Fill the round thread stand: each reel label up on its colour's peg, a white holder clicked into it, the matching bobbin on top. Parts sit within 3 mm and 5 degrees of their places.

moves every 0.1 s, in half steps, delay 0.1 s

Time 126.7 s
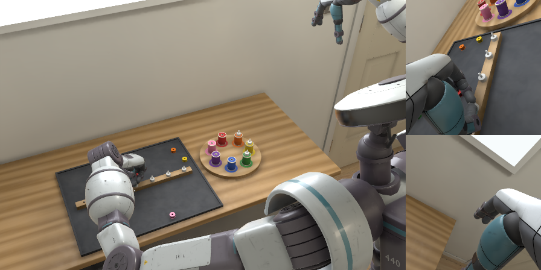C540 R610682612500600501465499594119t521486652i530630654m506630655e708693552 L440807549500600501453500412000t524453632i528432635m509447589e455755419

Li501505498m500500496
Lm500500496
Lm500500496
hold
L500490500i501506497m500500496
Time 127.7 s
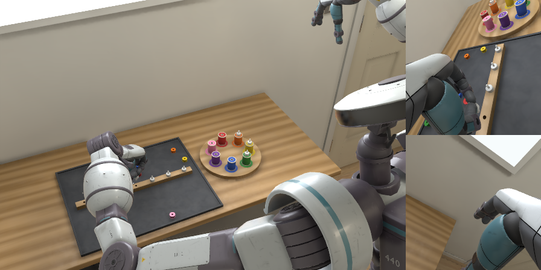C540 R610682612500600501465499593119t521486652i530630654m506630655e707693552 L443792551500600502451502413000t524452632i528432635m509445580e453751421

L580460560500504498500
L588478568
L590486568502504500500e520504558
L590490568502504500500
L588490568502504498500
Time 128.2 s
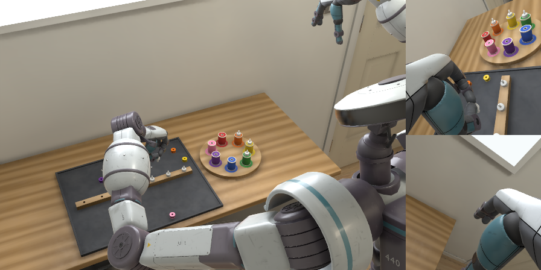C540 R610682613500600501465499594119t521486652i530630654m506630655e707693552 L465786567501600502448502415000t524452632i528432635m509444579e458752436

L590490568502504498500
L590490568502504498500
L590490568504504500500
L590490568
L590488568502504500500
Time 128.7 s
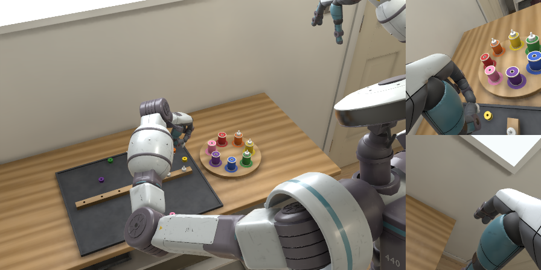C540 R610682613500600501465499594119t521486652i530630654m506630655e707693552 L488783585502600504445504416000t524452632i528432635m509444579e467753453

L590492568502504498500
L590496568502504498500
L588496568e546490564
L590498568504504500500
L584510564504504500500
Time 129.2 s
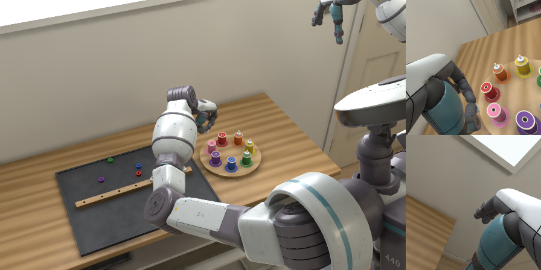C540 R610682613500600501465499594119t521486652i530630654m506630655e707693552 L511782602503600504443505418000t524452632i528432635m509444579e480751471

L574528554504504500500
L552540538502504500500
L526544520502504498500
L506534506
L498518500
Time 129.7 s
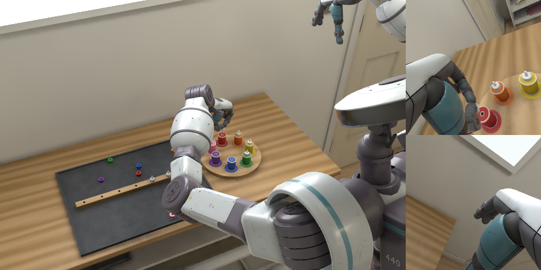C540 R610682613500600501465499593119t521486652i530630654m506630655e708693552 L522790611504600505440507420000t524452632i528432635m509444579e490753478

L500502498502500500500
hold
hold
L502504498502500500500
L502506498504500498500
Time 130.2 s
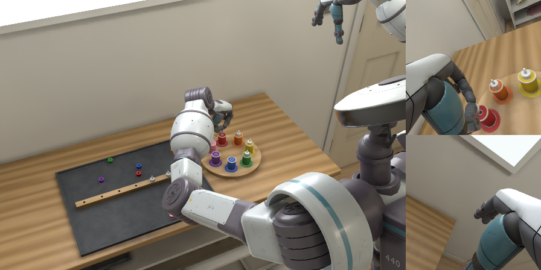C540 R610682612500600501465499594119t521486652i530630654m506630655e708693552 L523791610504600506440508420000t524452632i528432635m509444579e489754477

L500508498
L498506502
L500504502
L502506504
L502506504
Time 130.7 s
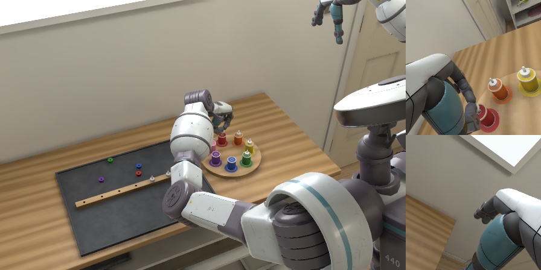C540 R610682612500600501465499593119t521486652i530630654m506630655e708693552 L523793611505600508440509421000t524452632i528432635m509444579e490755477

L500508502
L500508500
L500510498
L500508498t502494498
hold
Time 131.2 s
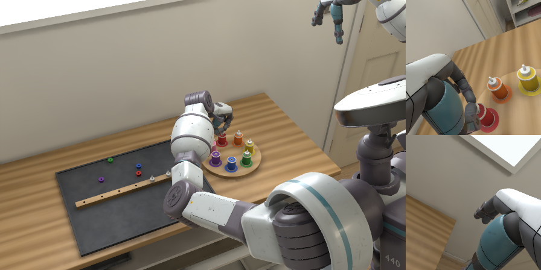C540 R610682612500600501465499593119t521486652i530630654m506630655e708693552 L523794611505600508440509421000t524452632i528432635m509444579e490755477

hold
L500512500
L500518500
L500524500
L500524500
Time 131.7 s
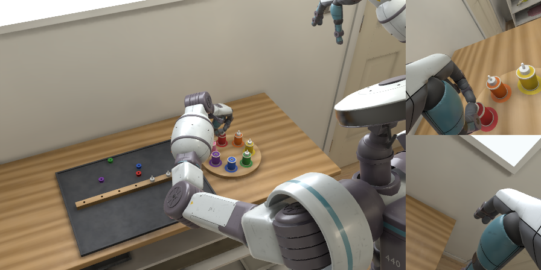C540 R610682612500600501465499593119t521486652i530630654m506630655e708693552 L523795611505600508440510421000t525452632i528432635m509444579e491756477

L500526500
L500530500
L500532500
L500534500
hold
